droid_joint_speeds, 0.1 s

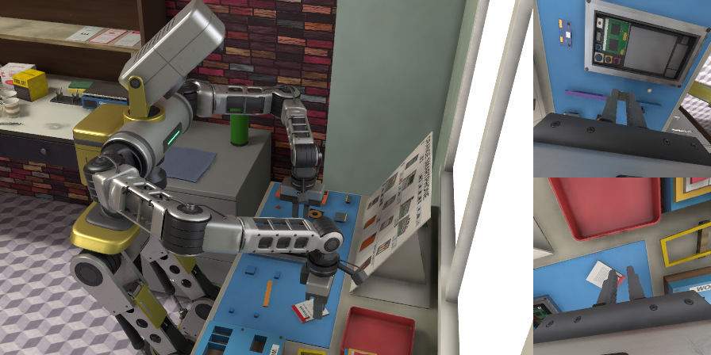R joints 98 36 -111 72 -79 76 35, 545 -242 55, 0 0 -100, -2 -100 0, 18. L joints 85 29 -92 99 85 -87 -21, 433 86 47, -1 1 -100, -100 3 1, 16. Torso joints 351. Base. Camera 658 -1200 994, -21 82 -53, 97 26 2

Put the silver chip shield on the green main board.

[0.00, 0.00, 0.00, 0.00, 0.00, 0.00, 0.00, 0.84, -0.05, -0.76, 0.04, -0.80, -0.02, -0.03, 0.03, 0.87, 0.000, 0.000, 0.000, 0.00]
